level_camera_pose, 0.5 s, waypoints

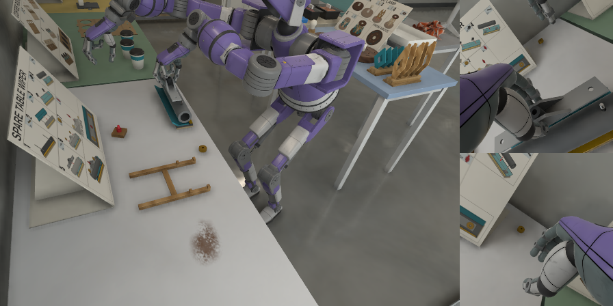R -390 488 989, 0 100 0, -92 0 -40, 37, tips 15 21 124, 24 73 125, 6 72 125, -10 40 66. L -159 524 959, 0 100 0, 91 0 41, 27, tips 15 -26 124, 24 -68 125, 6 -68 125, -10 -43 56. Base. Camera 1428, 8 66 75, 99 -11 0
R402622497500600500408500460037t500500500i500500500m500500500r500500500 L460631490500600500591500541027t500500500i500500500m500500500r500500500 B500500500

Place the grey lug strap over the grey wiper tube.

Ri500500501 L465633492500600500591500541012t502479494i499510497m500509497
